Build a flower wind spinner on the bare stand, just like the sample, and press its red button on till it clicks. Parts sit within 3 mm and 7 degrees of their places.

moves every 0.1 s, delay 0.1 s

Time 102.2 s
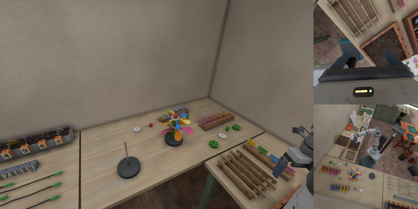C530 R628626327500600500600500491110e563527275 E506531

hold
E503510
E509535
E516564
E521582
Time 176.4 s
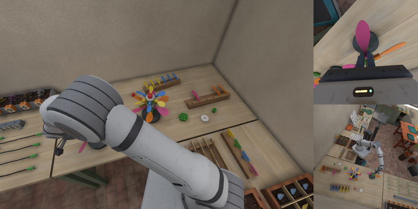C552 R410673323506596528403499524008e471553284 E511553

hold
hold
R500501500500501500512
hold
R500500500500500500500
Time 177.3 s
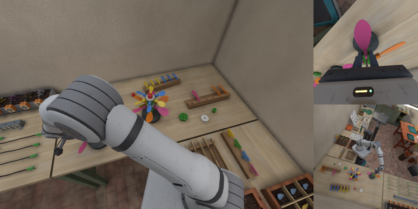C552 R411671323506596528403499525020e471553283 E511553

R504459502500501500500
R512451506500504500500
R523448510499508500500
R535454516499512500500
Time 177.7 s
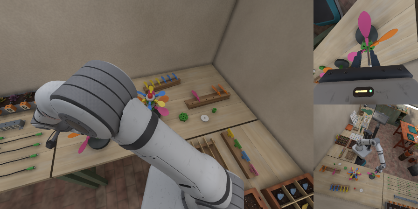C552 R414653324507596527404499528026e479545282 E511553

R545465521499516500500
R553479523498518500500
R556490525498519500500
R558497526499519500500
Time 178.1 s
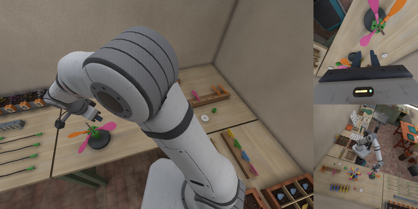C552 R437640335513597522415499553026e497532284 E511553

R558502525499519501500
R558505525499520501500
R558505525499520500500
R557505526499519500500
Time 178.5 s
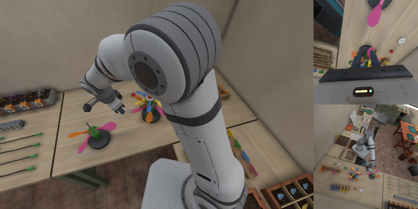C552 R459641345516597516432499573026e505529288 E511553

R557505526499519501500
R558505525499520501500
R558505525500520501500
R557505525500519501500
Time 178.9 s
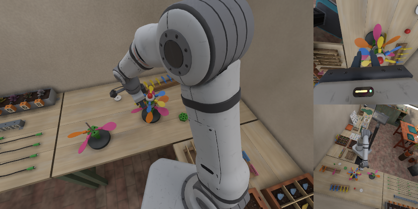C552 R484644356518598509456500590026e515527293 E511553

R557505525500519501500
R557505526500519501500
R557505526500519501500
R556505526500519501500
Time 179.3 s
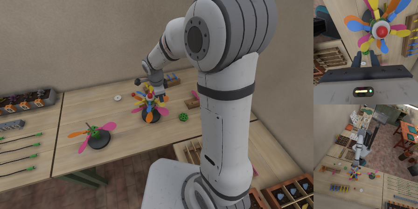C552 R509646368518598503484499599026e525527300 E511553

R557505526500519501500
R557505526500519501500
R557505525500519501500
R557505525501519501500
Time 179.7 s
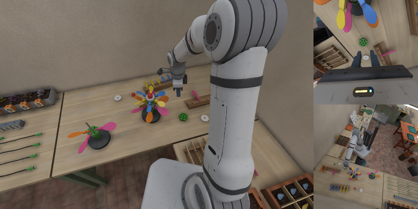C552 R534648379515599498513500599026e535530309 E511553

R556505526501519501500
R556505526501519501500
R557505526501519500500
R557505525501519500500
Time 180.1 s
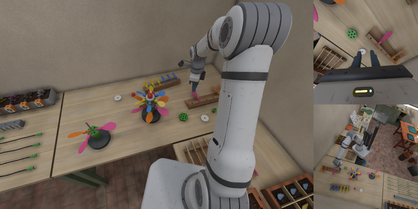C553 R559650390512599495541500591026e546536318 E511553

R557505525501519501500
R557506526501519501500
R557506526501519501500
R557506525502519501500
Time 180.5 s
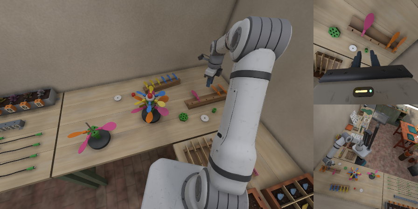C552 R583653402509599492565500576026e559545327 E511553

R557507525502519500500
R556512525501519500500
R555518525501518501500
R551526523502517500500
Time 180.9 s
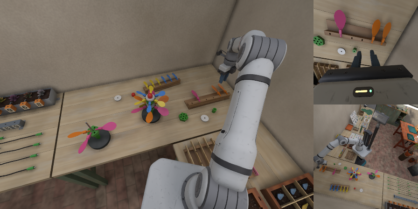C552 R608657413505600492584500554026e573561336 E511553

R545534520502515500500
R533540515502512500500
R521542510501507500500
R510535505501503499500
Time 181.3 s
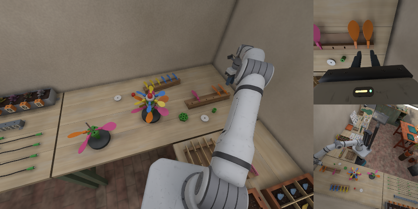C553 R625672420502600493593500536026e585584343 E511553

R503525502
R500514501
R500506500500500500500
hold
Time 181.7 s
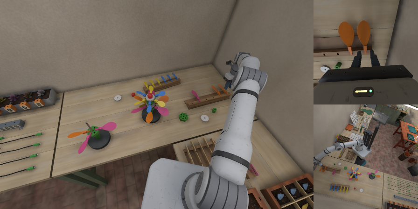C553 R627682422503600494594499535026e587594346 E511553

hold
hold
hold
R499511499500502500500
R498521498500503500500
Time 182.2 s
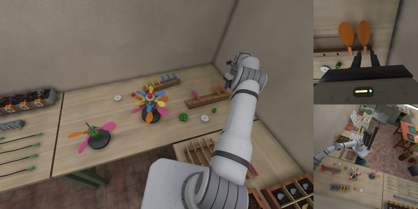C552 R627682422503600494594499534026e587595346 E511553

R499524498500503500500
R500519499
R500511499
hold
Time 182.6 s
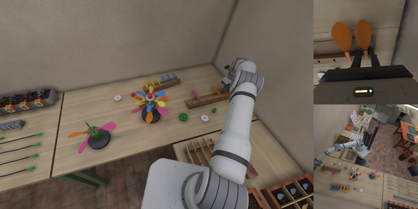C552 R626691421503600493595500531026e587599346 E511553

hold
hold
R500500500500500500482
hold
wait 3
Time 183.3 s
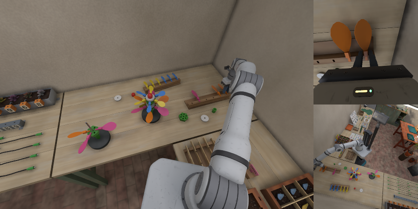C552 R627691421503600493595499531014e587600347 E511553

hold
R500495500
R500487500500500500497
R500475500
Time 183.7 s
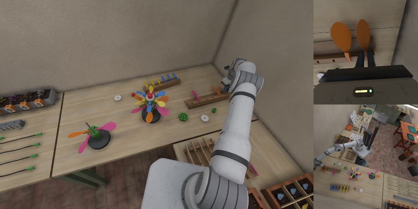C553 R626691421503600493595500531009e587600346 E511553

R499464500
R495453499
R489444496
R480441493500501500500
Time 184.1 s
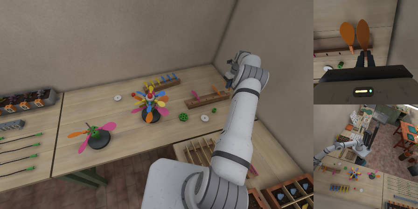C553 R626677421503600493595499531008e586590345 E511553

R470445489500502500500
R461454485500503500500
R452463483500504500500
R446474480499505501500
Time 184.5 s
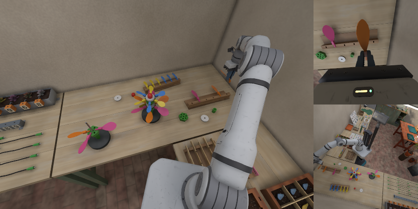C553 R614653416503600494596499528008e578567338 E511553

R442484479499504501500
R440491479500504500500
R439494478500505500500
R439495478499505501500
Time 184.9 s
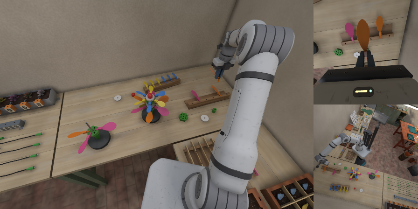C553 R589645407503600494597499522008e565549329 E511553

R440495478499505501500
R440496479500505500500
R440496478500504500500
R440496478500504501500
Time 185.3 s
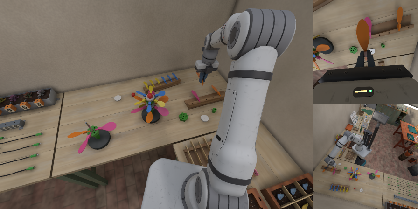C553 R563644397502600494599499515008e552539321 E511553

R440496479500505501500
R440496479500505501500
R440495479500504500500
R440496478499504500500
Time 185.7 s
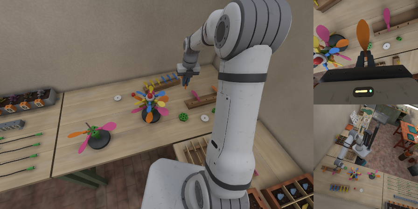C553 R537642388501600494600499508008e541533314 E511553

R440496478499505501500
R440496479500505501500
R440496479500504501500
R440496478500504500500
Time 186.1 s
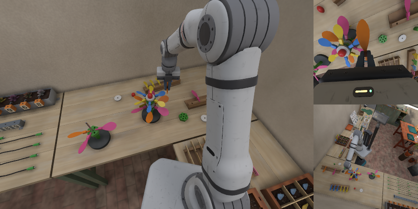C553 R511640378501600494600499501008e531530308 E511553

R440496479500505500500
R440496479500505501500
R440496479500504501500
R439496479500504501500
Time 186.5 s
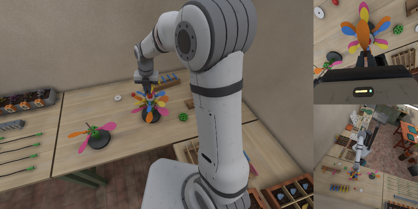C552 R485639369501600494600499494008e521530303 E511553

R439497479499505501500
R440497479500505500500
R440496479500504500500
R440498479500504501500
